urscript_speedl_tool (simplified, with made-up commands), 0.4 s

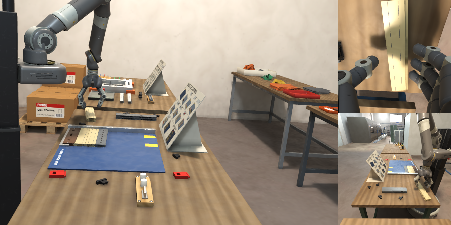R -411 471 2023, 0 100 0, -99 0 -15, 63, tips 0 -44 176, 30 42 179, 0 42 178, -30 43 178. Base. Camera 541, 2 23 97, 100 -9 0

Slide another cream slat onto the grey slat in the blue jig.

speedl(in_tool([-0.022, 0.017, 0.001, 0.00, 0.01, -0.27]), a=5)
rq_move(148)
set_thumb([0.000, 0.000, 0.000])
set_index([0.000, 0.000, 0.000])
set_middle([0.000, 0.000, 0.000])
set_ring([0.000, 0.000, 0.000])
set_base([0.000, 0.000, 0.000])
